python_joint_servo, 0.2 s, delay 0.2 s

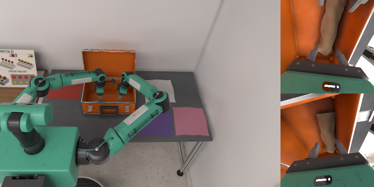R joints 105 52 -123 88 -61 65 -65, 621 -326 135, -7 30 -95, -100 -1 7, 57. L joints 93 -18 -112 47 113 -78 -29, 620 -200 128, -9 0 -100, -100 0 9, 62. Torso joints 708. Base. Camera -331 -364 1329, 64 -8 -77, -3 -100 8
right.servo_j([1.828, 0.902, -2.144, 1.537, -1.061, 1.129, -1.139])
right.gripper.move(0.057)
left.servo_j([1.629, -0.307, -1.947, 0.817, 1.972, -1.367, -0.511])
left.gripper.move(0.062)
torso.move(0.708)
base.move(0.000, 0.000, 0.000)

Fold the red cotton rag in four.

right.servo_j([1.930, 0.916, -2.143, 1.577, -1.085, 1.146, -1.092])
right.gripper.move(0.055)
left.servo_j([1.717, -0.281, -1.910, 0.882, 1.943, -1.382, -0.474])
torso.move(0.710)
